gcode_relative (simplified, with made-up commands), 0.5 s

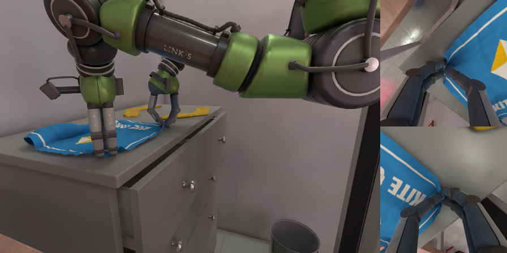R 438 66 198, 0 1 -100, -61 -79 -1, 0, tips 0 -11 145, 12 4 147, -12 3 147. L 408 306 198, 0 0 -100, 79 -61 0, 0, tips 0 10 146, 12 -6 147, -12 -5 147. Base. Camera 90 542 328, 47 -85 -24, -88 -48 -2

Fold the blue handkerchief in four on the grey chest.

T1 G91 G1 X1.5 Y2.5 Z12.5
T1 M100 (thumb) 0.0 5.8 -1.7
T1 M100 (index) 0.0 -4.9 -2.6
T1 M100 (middle) 0.0 -4.7 -1.7
T2 G91 G1 X1.2 Y-1.7 Z12.3
T2 M100 (index) 0.0 1.0 -0.3
